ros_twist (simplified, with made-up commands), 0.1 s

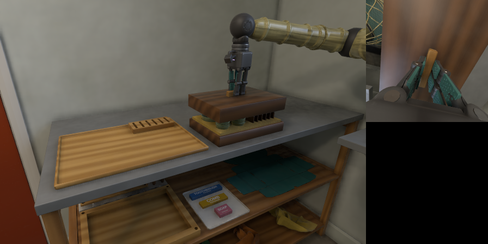R 520 -485 165, 0 -1 -100, 77 -63 1, 18. Camera 380 364 349, 38 -86 -36, -92 -40 -1

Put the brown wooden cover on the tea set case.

twist: {linear: {x: -0.010, y: -0.010, z: -0.072}, angular: {x: 0.04, y: 0.00, z: 0.00}}
gripper: {position: 0.008}
